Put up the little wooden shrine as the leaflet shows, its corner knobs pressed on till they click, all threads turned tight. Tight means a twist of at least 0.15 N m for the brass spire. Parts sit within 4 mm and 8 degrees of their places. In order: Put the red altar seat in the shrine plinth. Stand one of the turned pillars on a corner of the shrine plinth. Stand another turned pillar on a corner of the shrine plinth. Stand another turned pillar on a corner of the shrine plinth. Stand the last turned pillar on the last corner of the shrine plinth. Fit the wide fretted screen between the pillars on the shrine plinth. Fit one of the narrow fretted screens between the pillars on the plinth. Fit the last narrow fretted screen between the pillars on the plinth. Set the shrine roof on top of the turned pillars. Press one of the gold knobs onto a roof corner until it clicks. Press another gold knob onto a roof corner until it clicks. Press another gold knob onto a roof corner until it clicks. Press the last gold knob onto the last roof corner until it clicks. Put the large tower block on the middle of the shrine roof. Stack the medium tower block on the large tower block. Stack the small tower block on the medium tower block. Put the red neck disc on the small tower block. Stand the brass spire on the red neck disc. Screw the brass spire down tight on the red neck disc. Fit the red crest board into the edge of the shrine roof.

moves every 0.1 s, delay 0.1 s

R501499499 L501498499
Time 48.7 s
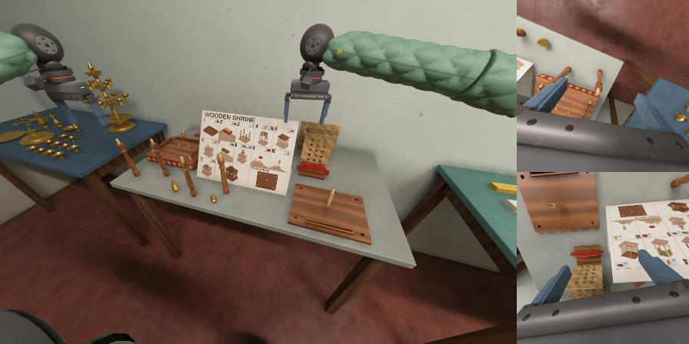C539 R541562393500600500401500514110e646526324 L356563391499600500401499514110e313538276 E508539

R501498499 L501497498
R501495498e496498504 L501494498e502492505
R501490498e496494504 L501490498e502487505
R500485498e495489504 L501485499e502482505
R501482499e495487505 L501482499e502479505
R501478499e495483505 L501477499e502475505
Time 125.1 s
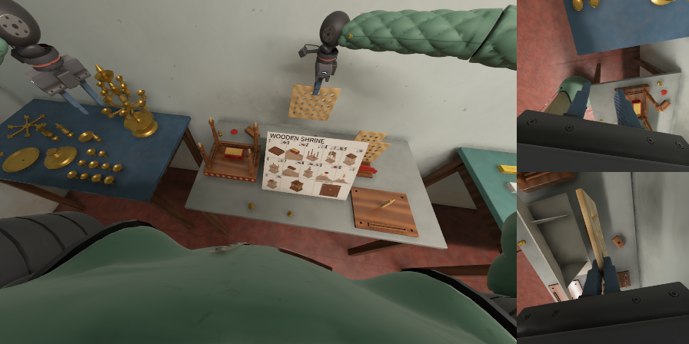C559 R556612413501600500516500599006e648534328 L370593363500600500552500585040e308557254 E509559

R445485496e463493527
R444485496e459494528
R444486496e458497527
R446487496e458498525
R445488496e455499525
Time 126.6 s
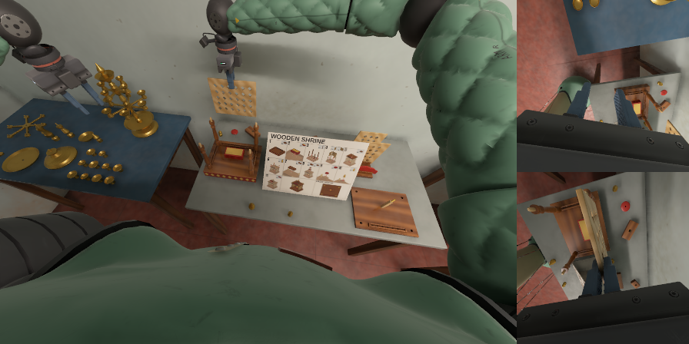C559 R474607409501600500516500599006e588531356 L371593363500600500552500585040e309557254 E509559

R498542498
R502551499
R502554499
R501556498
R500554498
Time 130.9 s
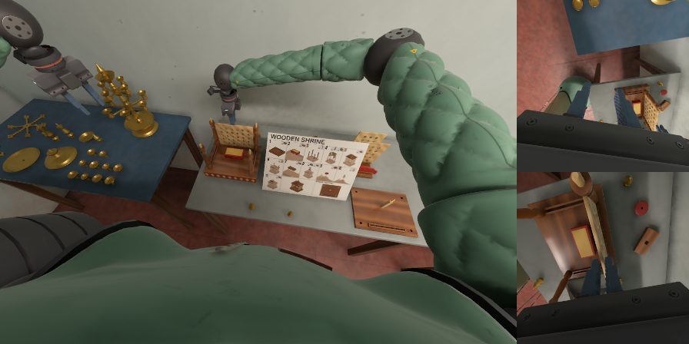C559 R472647406500600500516500599009e583553358 L371593363500600500552500585040e309557254 E509559

hold
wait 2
R501491498
R505483498
R519476497
R535474494
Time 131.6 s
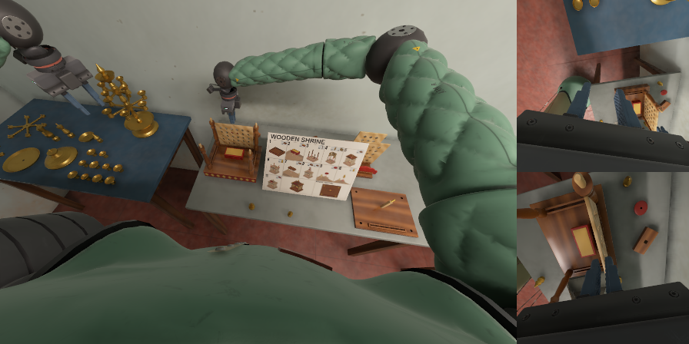C559 R473643406500600500516500599009e587550357 L371594363500600500552500585040e309557254 E509559

R550478493
R556483492
R558488492e543493487
R559490492500500500505e543493485
R558493491e542494483
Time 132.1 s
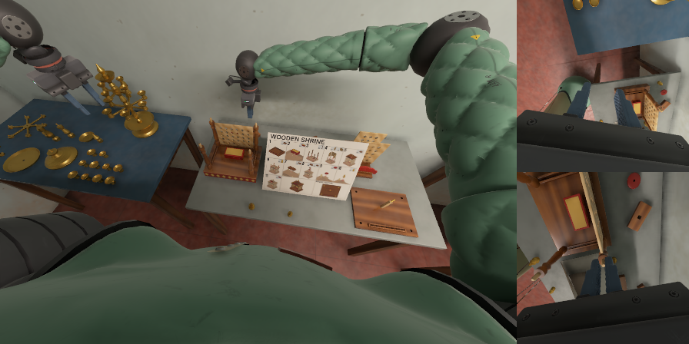C559 R499634403500600501516499599009e612543350 L371593363500600500552500585040e308557254 E509559

R558495491
R559495491
R559495492
R561498492
R559499492499500500506e538499475
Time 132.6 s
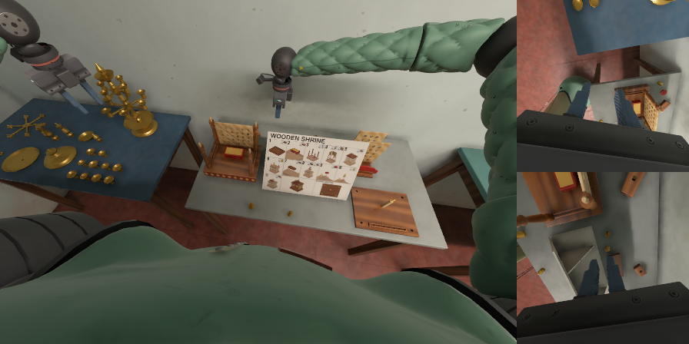C559 R526631399500600501516499599014e633540339 L371592363500600500552500585040e308557254 E509559

R559499491e536498474
R557500492500500499504e532500475
R557501492e532503473
R558501492500500500503e533503470
R558502492e529504471
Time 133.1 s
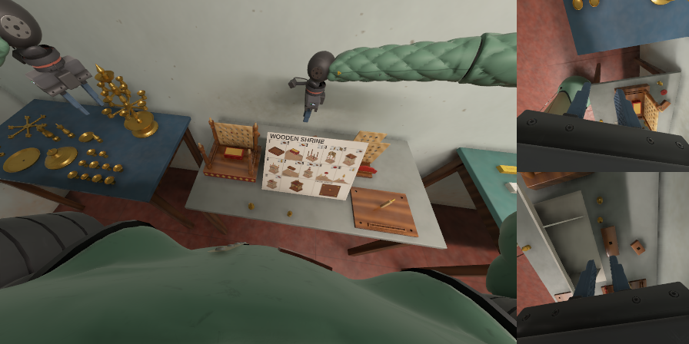C559 R556632396500600500516500599023e654539323 L370593363500600500552500585040e308557254 E509559

R560503492e528503470
R559503492
R558503491500500500504
R559506491
R559506492e519505473
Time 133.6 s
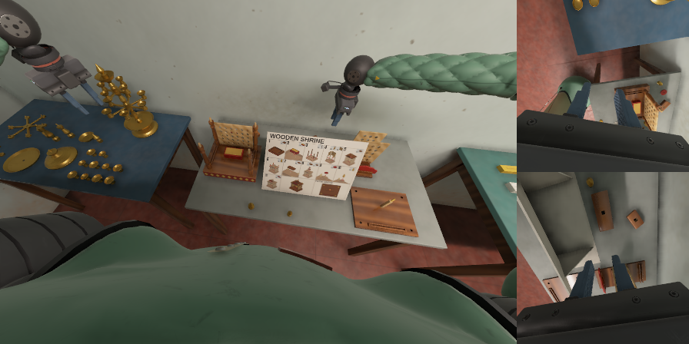C559 R589634392500600500515500599030e674541301 L370593364500600500552500585040e307557254 E509559

R559507492e517503474
R557508492
R559510492
R558512492
R557515491e511509478
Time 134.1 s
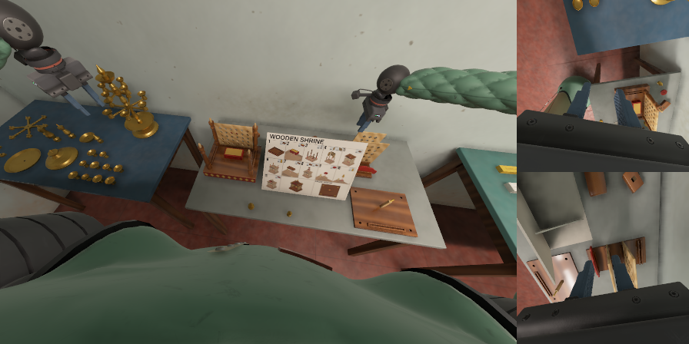C559 R616640389500600500515500599030e682544287 L370594364500600500552500585040e307557254 E509559

R552518492e508506483
R542522494
R532526495
R517523497
R506516498
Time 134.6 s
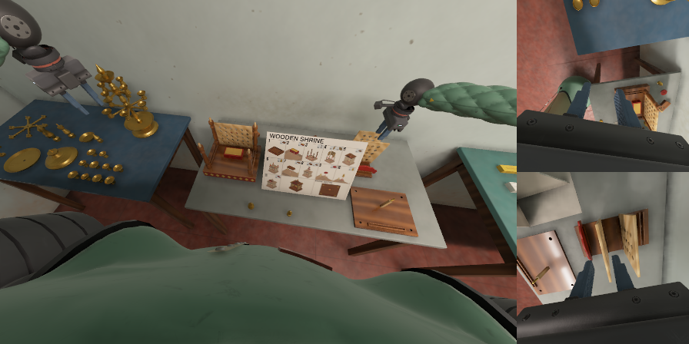C559 R641651385500600500515500599030e687548277 L369593364500600500552500585040e307557255 E509559

R500508499
hold
hold
hold
R501499499
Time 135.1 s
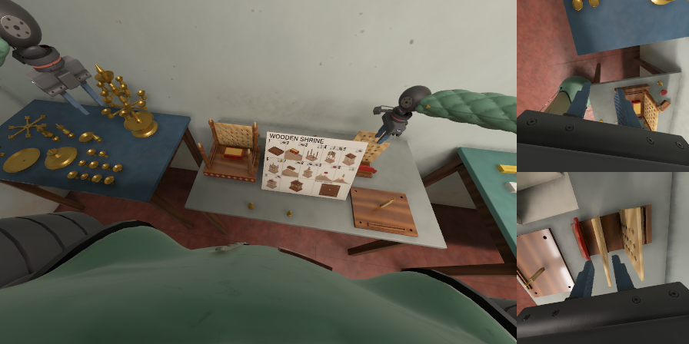C559 R642655385500600500515500599030e687549277 L369593364500600500552500585040e307557254 E509559

hold
R501500499
hold
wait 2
R500504499
R499511499
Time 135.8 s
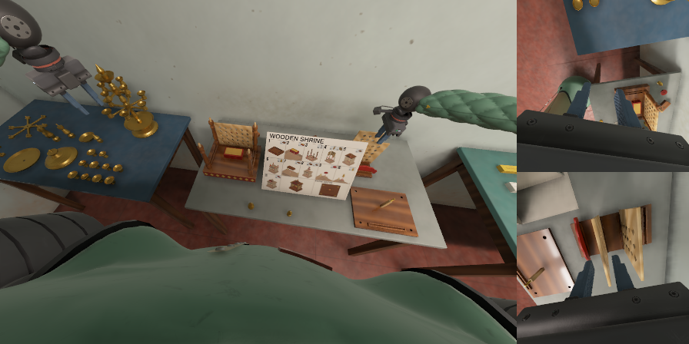C559 R642655385500600500515500599030e686550277 L369593364500600500552500585040e307557254 E509559

R499520500
R499524500
R499520500
R501513498
R501505498
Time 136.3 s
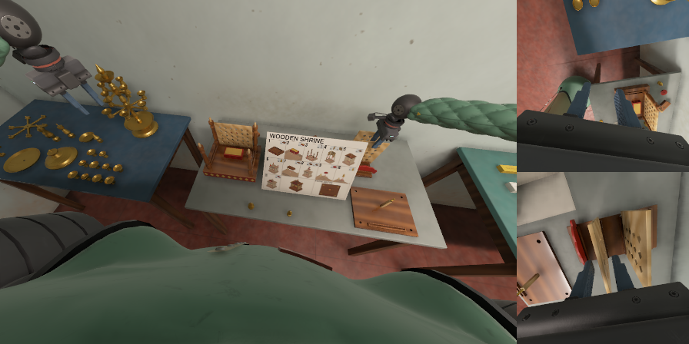C559 R641664386500600500515500599030e685553280 L369593364500600500552500585040e307557254 E509559

Re496498509
hold
R500499499500500500470
hold
hold
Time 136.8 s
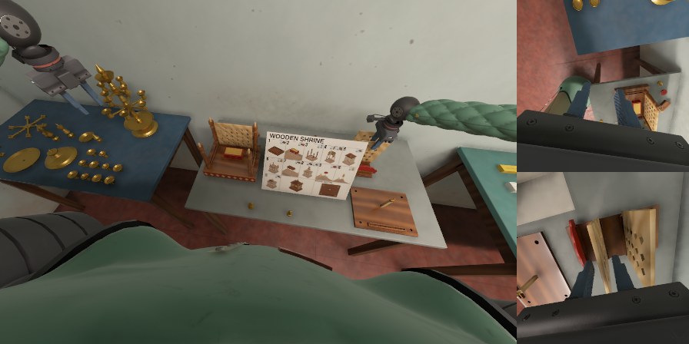C559 R641666386500600500515500599030e685553281 L369593364500600500552500585040e307557255 E509559

hold
hold
hold
hold
hold
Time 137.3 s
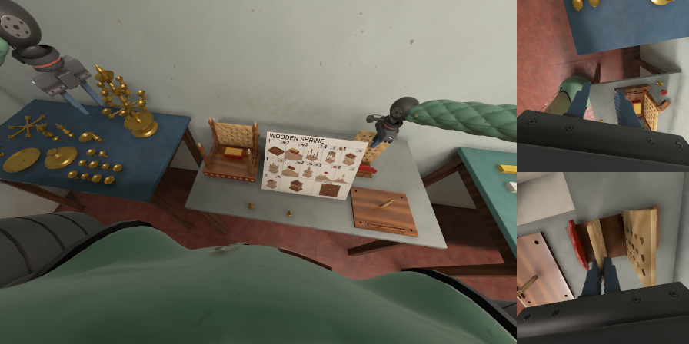C559 R641666386500600500515500599005e685553281 L369593364500600500552500585040e307557254 E509559

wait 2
R501491499
R501482499
R501466499
R501453499500501500500
R499445499500502500500
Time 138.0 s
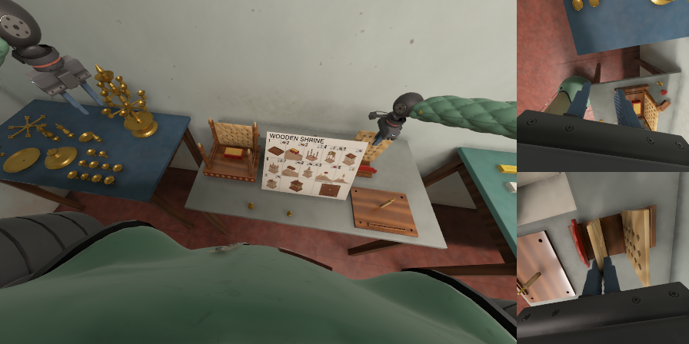C559 R641659385500600500515500599006e686550279 L369593364500600500552500585040e307557254 E509559

R496444499500503500500e501483497
R489444499500505500500e499481501
R480448500500507500500e497481505
R470453500500509500500
R463455500500510500500
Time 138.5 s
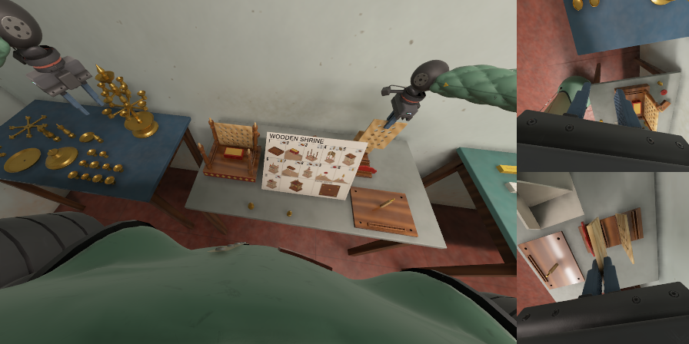C559 R636631386500600500523500597006e687541275 L369593364500600500552500585040e307557255 E509559

R458462500499510500500
R454467500500511500500
R452471500500511500500e486485527
R451474499500511501500e484485529
R448477500500512501500e481487533
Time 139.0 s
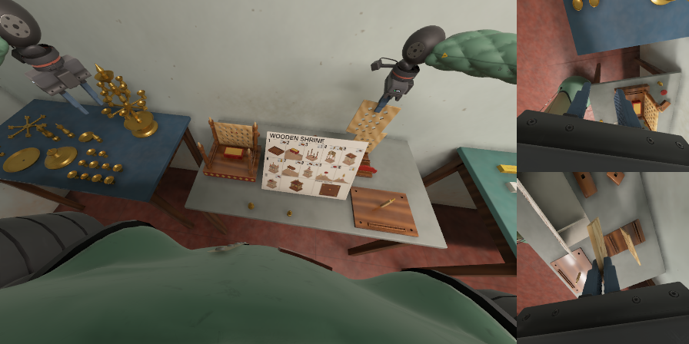C559 R611611386501600500543500590006e682532285 L370593364500600500552500585040e307557254 E509559

R446480500500512500500e479489535
R446482500500512500500e477487535
R446483500500512501500e475489536
R445485500500512501500e473490537
R446487499500511500500e471490537
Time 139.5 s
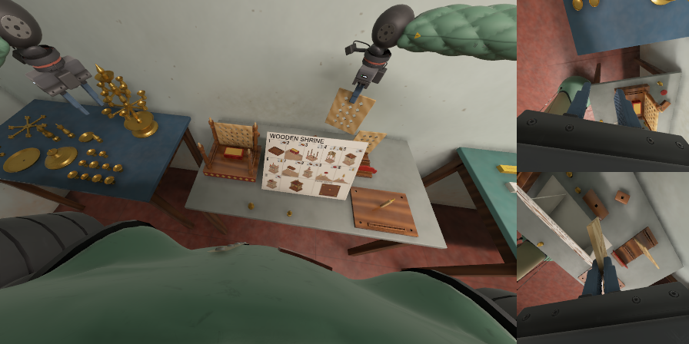C559 R585602387500600500560500580006e673526298 L370593364500600500552500585040e307557254 E509559

R446490499500511500500e469490537
R444490500500512500500e466491538
R445492500500512500500e465492537
R445493499500512501500e461492537
R444494500501512501500
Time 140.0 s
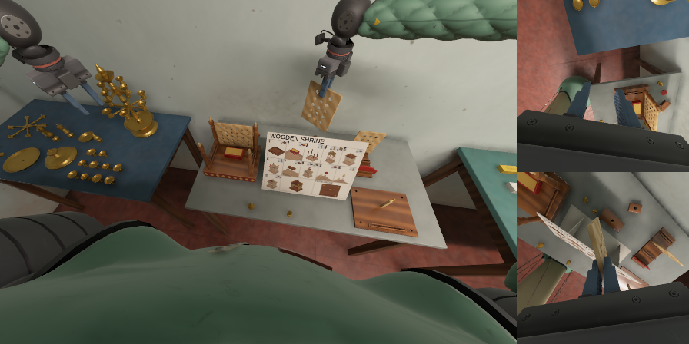C559 R556597388501600499576500565006e658520315 L370593364500600500552500585040e308557254 E509559

R444495500501512500500
R445497500500512500500
R445498500500512500500
R444499499500512501500e451497532
R445500499500512501500e449496530
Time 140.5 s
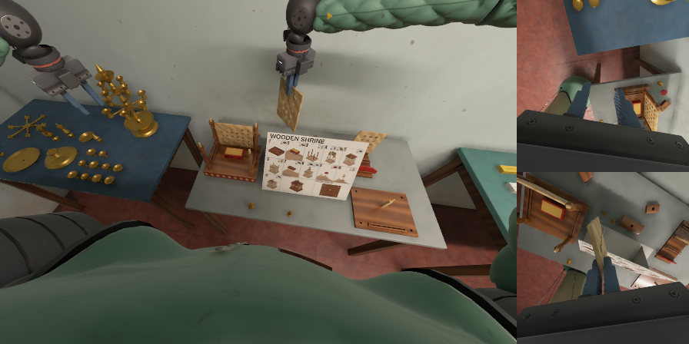C559 R524596388501600499589500545006e633516335 L370593363500600500552500585040e308557254 E509559

R445501500501512500500
R445503500501512500500
R444505499500512500500
R445506500500512501500
R446507500501512501500
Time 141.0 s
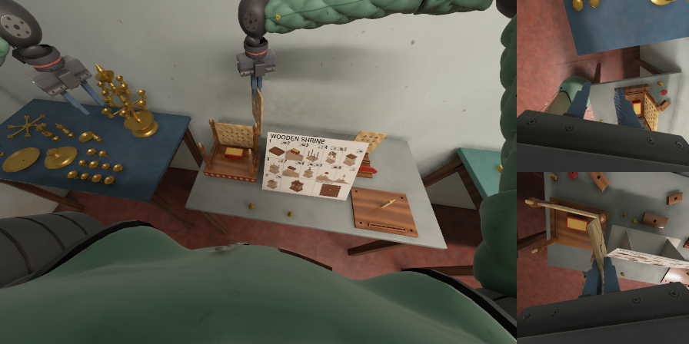C559 R497598389501600499596499526006e613515345 L371593363500600500552500585040e308557254 E509559

R446509499501512500500e442507519
R445512499500511500500e441508517
R446515500500511501500
R448519500501512501500
R451523500501512500500
